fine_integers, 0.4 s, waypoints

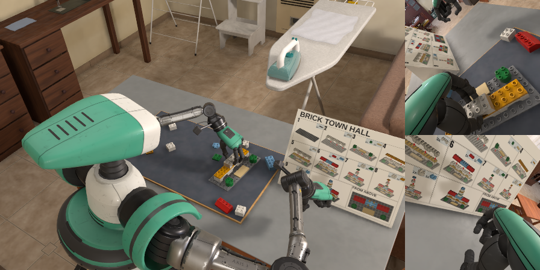R 556 -289 102, 1 0 -100, 98 -21 1, 19, tips 17 23 106, 17 70 108, 6 43 74, -10 40 66, -21 39 60. L 553 95 63, 1 -2 -100, -17 99 -2, 26, tips 15 -26 124, 24 -67 125, 6 -67 124, -10 -43 55, -22 -42 51. Base. Camera -217 -744 1148, 46 61 -64, 75 -65 -8
55641,-28948,10245,24467,19668,92,1856,1715,2328,10631,1682,7021,10809,626,4346,7407,-953,4043,6647,-2144,3917,5998,55272,9543,6301,-2689,31212,-256,2568,1458,-2620,12406,2375,-6661,12507,574,-6715,12447,-992,-4329,5550,-2196,-4217,5051,0,0,0

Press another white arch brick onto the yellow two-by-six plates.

55802,-28948,10175,24474,19673,70,1878,1757,2277,10665,1688,7090,10805,621,4339,7479,-955,4044,6657,-2131,3918,6004,55184,9721,6186,-2691,31211,-260,2864,1444,-2408,12403,2355,-6780,12510,580,-6833,12455,-1022,-4268,5572,-2158,-4218,5042,6,0,-1
